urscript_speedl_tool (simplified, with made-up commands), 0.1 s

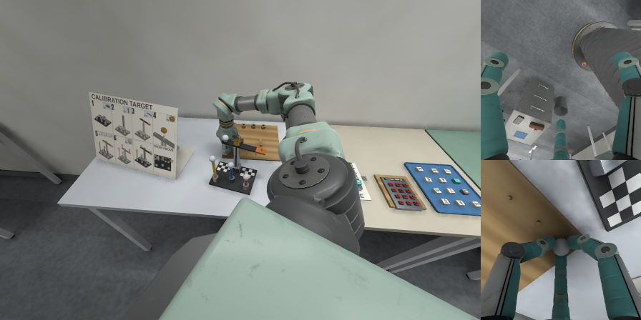R -56 616 614, 0 100 0, -98 0 -19, 18, tips 0 -17 146, 15 9 147, -14 8 146. L -429 216 -140, 0 100 0, 52 0 86, 142, tips 0 82 147, 71 -41 147, -71 -41 147. Base. Head -59 48. Camera 646, 0 75 66, 100 0 0

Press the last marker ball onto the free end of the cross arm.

right: speedl(in_tool([0.002, -0.011, -0.068, 0.00, 0.00, 0.00]), a=5)
right: rq_move(248)
right: set_thumb([0.000, 0.000, 0.000])
right: set_index([0.000, 0.000, 0.000])
right: set_middle([0.000, 0.000, 0.000])
left: speedl(in_tool([0.000, 0.000, 0.000, 0.00, 0.00, 0.00]), a=5)
left: rq_move(0)
left: set_thumb([0.000, 0.000, 0.000])
left: set_index([0.000, 0.000, 0.000])
left: set_middle([0.000, 0.000, 0.000])
set_base([0.000, 0.000, 0.00])
set_head([0.00, 0.00])
